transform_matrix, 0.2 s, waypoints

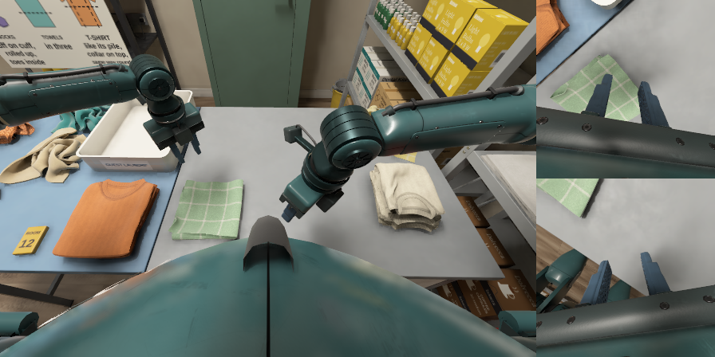R 323 -54 961, 8 21 -97, 72 -69 -9, 41. L 494 206 941, 8 0 -100, 63 -77 5, 36. Base. Head 0 53. Camera 104 2 1347, 61 0 -79, 0 -100 0
right matrix: 0.694 0.716 0.080 0.323 0.690 -0.693 0.209 -0.054 0.205 -0.089 -0.975 0.961; gripper: 0.041
left matrix: 0.769 0.634 0.083 0.494 0.636 -0.772 0.000 0.206 0.064 0.053 -0.997 0.941; gripper: 0.036
base: 0.000 0.000 0.000
head: 0.001 0.919

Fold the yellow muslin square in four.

right matrix: 0.694 0.716 0.080 0.323 0.690 -0.692 0.211 -0.056 0.207 -0.091 -0.974 0.961
left matrix: 0.769 0.634 0.083 0.494 0.636 -0.772 0.002 0.204 0.066 0.051 -0.997 0.941
base: 0.001 -0.021 0.000
head: 0.000 0.918
